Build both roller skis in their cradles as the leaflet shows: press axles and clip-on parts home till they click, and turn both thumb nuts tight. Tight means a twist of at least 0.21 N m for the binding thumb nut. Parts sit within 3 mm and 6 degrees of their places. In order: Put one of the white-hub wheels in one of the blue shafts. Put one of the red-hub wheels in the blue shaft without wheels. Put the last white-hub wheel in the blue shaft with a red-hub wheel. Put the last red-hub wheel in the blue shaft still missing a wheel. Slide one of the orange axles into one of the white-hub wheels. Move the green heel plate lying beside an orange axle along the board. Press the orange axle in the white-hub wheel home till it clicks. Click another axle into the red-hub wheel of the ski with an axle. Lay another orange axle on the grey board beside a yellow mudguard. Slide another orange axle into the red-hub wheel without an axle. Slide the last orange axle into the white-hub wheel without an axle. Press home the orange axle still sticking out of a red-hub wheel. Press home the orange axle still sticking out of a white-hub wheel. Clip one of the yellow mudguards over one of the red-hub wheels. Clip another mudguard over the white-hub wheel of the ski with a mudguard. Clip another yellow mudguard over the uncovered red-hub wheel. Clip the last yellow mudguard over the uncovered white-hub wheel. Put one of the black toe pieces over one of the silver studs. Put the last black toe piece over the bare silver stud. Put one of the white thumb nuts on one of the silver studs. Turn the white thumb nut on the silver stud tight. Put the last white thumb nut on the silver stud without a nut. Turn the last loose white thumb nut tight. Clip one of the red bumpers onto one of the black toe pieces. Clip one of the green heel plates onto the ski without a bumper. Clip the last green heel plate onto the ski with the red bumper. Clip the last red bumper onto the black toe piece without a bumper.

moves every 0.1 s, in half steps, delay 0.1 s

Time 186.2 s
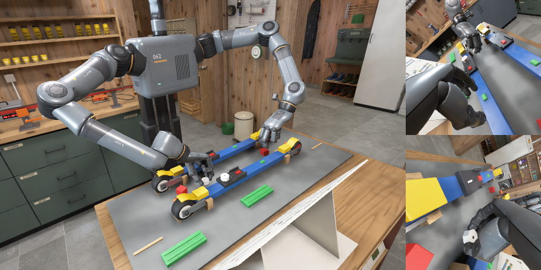C527 R494630415533590473564500577022t516525623i525565624m506563624r487541562e389542403 L562611441501600500582499557044t517483624i526423624m506423624r487460566e575513523

R478444589502486501500
R479450591502486501500r500501497
R480462585502488501500
R487480561500492500500
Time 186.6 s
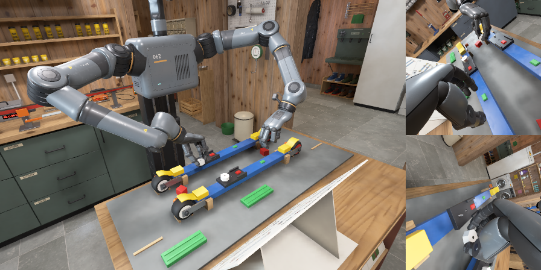C527 R490618432535590476557500582022t516525623i525564625m506563624r487541559e388531402 L562611441501600500582499557044t517483624i526423624m506423624r487460566e575514523

R492496535500494500500r500501498
R497508514
R500514504
R499510502502500501500
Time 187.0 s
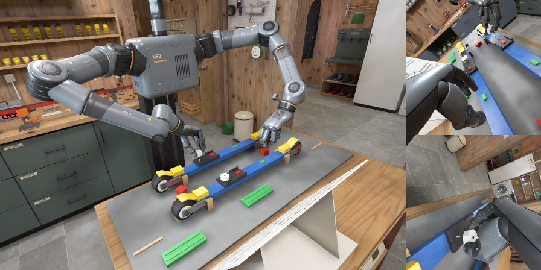C527 R488616441537590477553500585022t516525623i525564625m506563624r487542557e390529401 L562611441501600500582499557044t517483624i526423624m506423624r487460566e575513523

hold
R500500500
hold
hold
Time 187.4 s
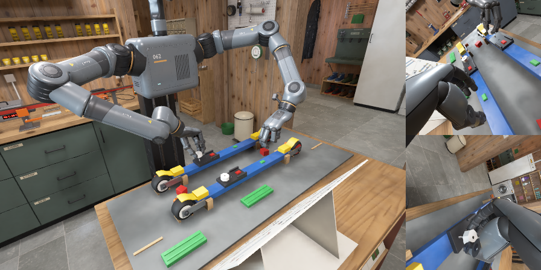C527 R488618441536591478553499585022t516525623i525564625m506563624r486542556e390530401 L562611441501600500582499557044t517483624i526423624m506423624r487460566e575513523

R504504500503500506500
R510510503508500511500
R508512502507500508500
R502512501
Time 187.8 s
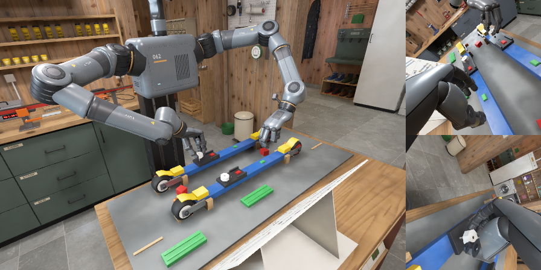C527 R489619442532593481553499585022t516525623i525564625m506563624r486542556e393531400 L562611441501600500582499557044t517483624i526423624m506423624r487460566e575513523

R500510500
R500510500t507536485i498479492
R497512501
R498516499
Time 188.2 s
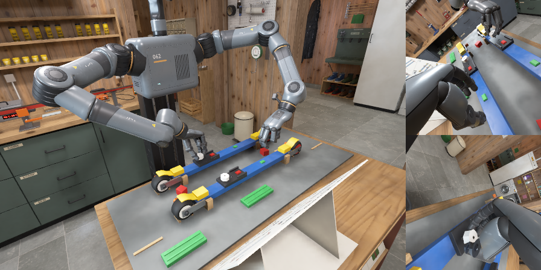C527 R489621442532593482553499585022t515525623i525564625m506563624r486542556e394532400 L562611441501600500582499557044t517483624i526423624m506423624r487460566e575513523

hold
Rt505536485i498480493
hold
hold
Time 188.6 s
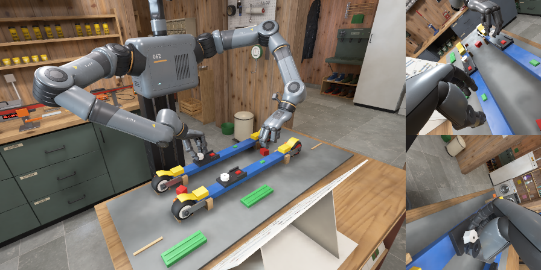C527 R489621442532593482553499585021t515525623i525564624m506563624r486542556e394533400 L562611441501600500582499557044t517483624i526423624m506423624r487460566e575514523

R498504499
R498496499
R498488499
R500482500
